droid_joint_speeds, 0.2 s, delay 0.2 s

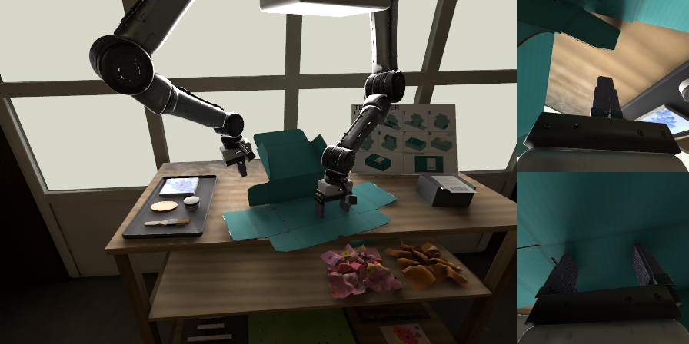R joints -10 10 -99 72 -12 -64 115, -101 -4 15, 0 0 -100, 19 98 0, 84. L joints 1 49 -77 109 18 -49 62, 129 196 110, -1 -23 -97, 18 96 -22, 0. Torso joints 689. Base. Camera -580 548 480, 78 -46 -43, -51 -86 -2

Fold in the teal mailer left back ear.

[0.00, 0.00, 0.00, 0.00, 0.00, 0.00, 0.00, 0.10, 0.01, -0.01, 0.00, -0.01, 0.04, 0.00, -0.02, 1.00, 0.000, 0.000, 0.000, 0.00]
